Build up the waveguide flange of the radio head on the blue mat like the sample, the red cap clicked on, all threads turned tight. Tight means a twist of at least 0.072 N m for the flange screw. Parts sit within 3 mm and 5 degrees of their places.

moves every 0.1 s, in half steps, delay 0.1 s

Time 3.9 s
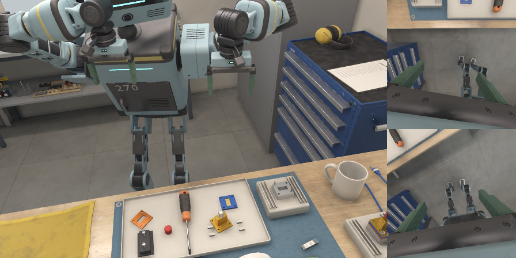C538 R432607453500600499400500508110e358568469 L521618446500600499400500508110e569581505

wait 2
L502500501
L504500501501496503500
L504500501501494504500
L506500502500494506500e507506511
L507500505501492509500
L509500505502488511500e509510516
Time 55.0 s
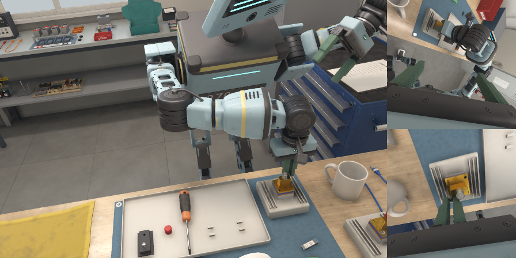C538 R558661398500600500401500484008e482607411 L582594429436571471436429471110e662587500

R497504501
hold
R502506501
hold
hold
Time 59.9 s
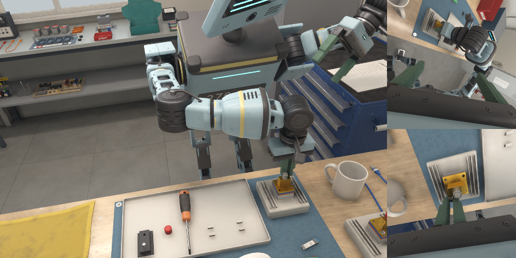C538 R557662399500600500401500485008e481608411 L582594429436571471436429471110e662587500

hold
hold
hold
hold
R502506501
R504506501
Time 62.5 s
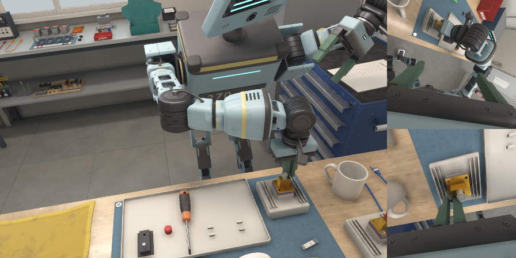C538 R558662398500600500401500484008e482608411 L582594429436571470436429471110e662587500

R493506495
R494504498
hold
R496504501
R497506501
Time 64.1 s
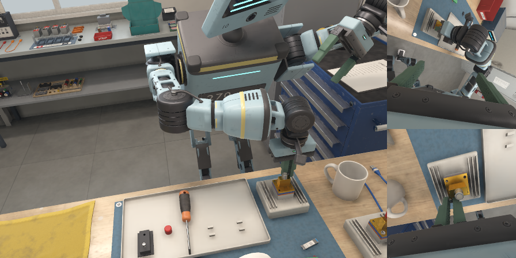C538 R557662399500600500401500485008e481608411 L582594429436571471436429471110e662587500

hold
R502504501500496500500
R502504501500492500500
hold
R502504501501502498500
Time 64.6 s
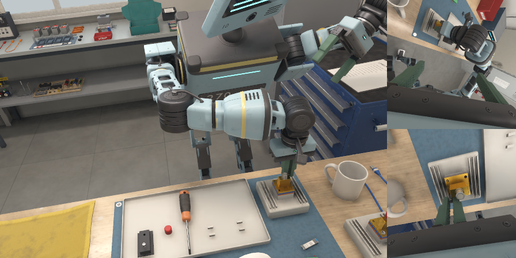C538 R557662399500600500401500483008e482608411 L582594429436571471436429471110e662587500

R502504501501508498500
R501504498
R501506498500498500500
R500504500500492500500
R501504498
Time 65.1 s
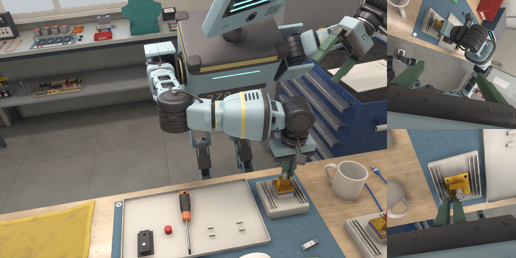C538 R558662399500600500401500486008e481608411 L582594429436571470436429471110e662587500

R499504497500500500500
R498504499500506500500
R497506501500506500500
R500504500500500500500
R500504500499494502500
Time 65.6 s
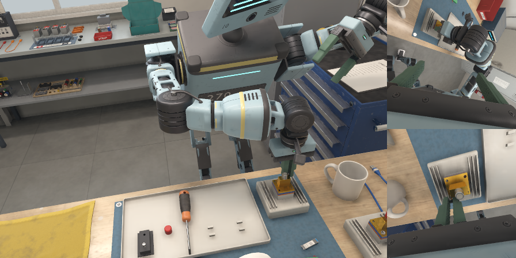C538 R557662399501600500401501486008e481608411 L582594429436571471436429471110e662587500

R499504502
R497504501500498500500
hold
hold
R500506500
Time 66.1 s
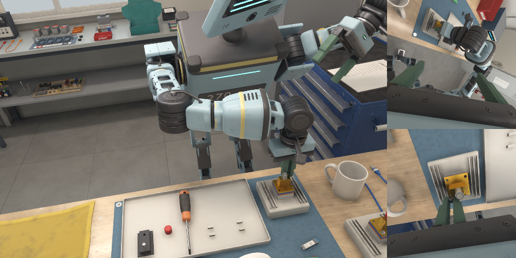C538 R557662399501600500401501483008e481608411 L582594429436571471436429471110e662587500

hold
hold
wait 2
R501506498
R503504497500502500500
R503504497500506500500
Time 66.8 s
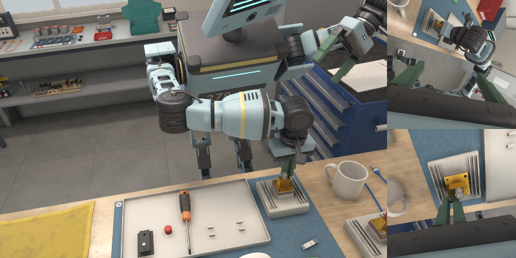C538 R557662399500600500401500483008e481608411 L582594429436571471436429471110e662587500

R503504497500506500500
R503506497500500500500
R503504497500494500500
R501504496500494500500
hold
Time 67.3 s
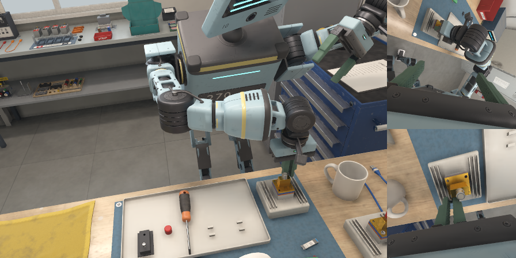C538 R558662399500600500401500484008e482608411 L582594429436571471436429471110e662587500

R499504497500504500500
R499504497500508500500
R497504497500504500500
R496504499500496500500
R496504501500492500500
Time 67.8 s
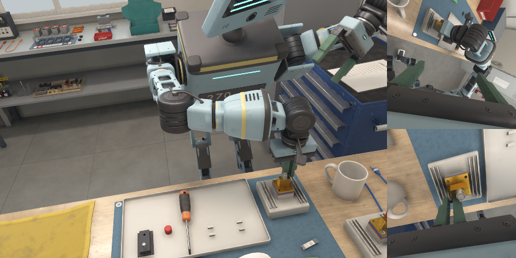C538 R558662399500600500401500486008e482608411 L582594429436571471436429471110e662587500

R496504501500496500500
R497504501499504502500
R500504500499506502500
hold
R500506500
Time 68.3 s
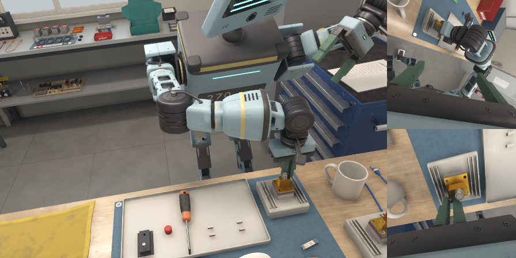C538 R557662399500600500401500485008e481608411 L582594429436571471436429471110e662587500

hold
R500504500
R500504500500502500500
R499504502
R501504503500496500500
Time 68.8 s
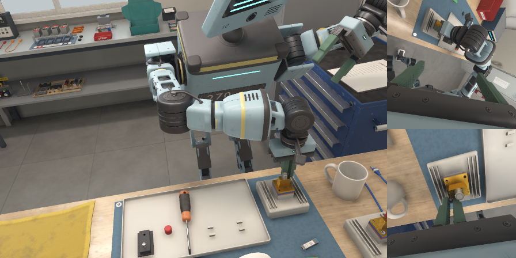C538 R557662399500600500401500486008e481608411 L582594429436571471436429471110e662587500

R501504503500492500500
hold
hold
R500496500500502500500
R500492500502504501500
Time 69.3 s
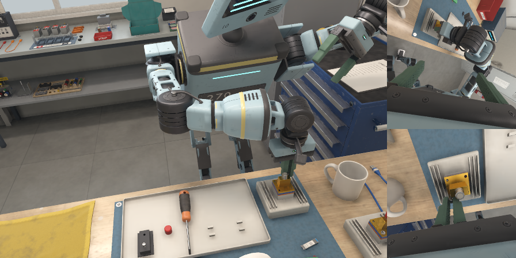C538 R557662399500600499401500483008e481608411 L582594429436571471436429471110e662587500

R500486500
R500488500
R500492500
hold
hold
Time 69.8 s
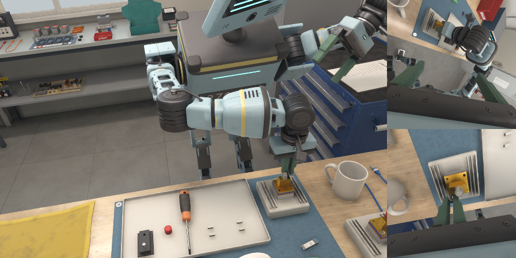C538 R557660399500600500401500485008e481607411 L582594429436571471436429471110e662587500

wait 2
R502502501
R503504499
R501506498
R501510498
R501510498
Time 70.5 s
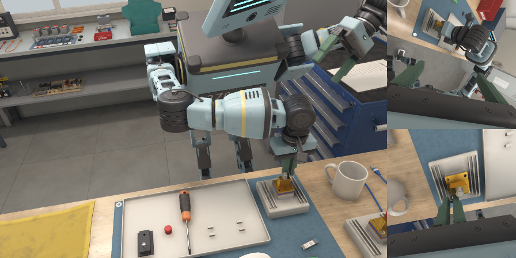C538 R558661399500600500401500485008e482608411 L582594429436571471436429471110e662587500

R500510500
R500510500
R500510500
R500514500
R501500498
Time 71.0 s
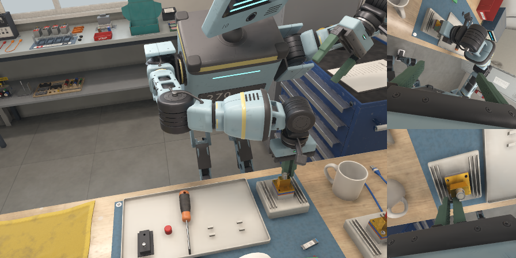C538 R558663399500600500401500485008e482609411 L582594429436571470436429471110e662587500

R499498497
hold
hold
hold
hold
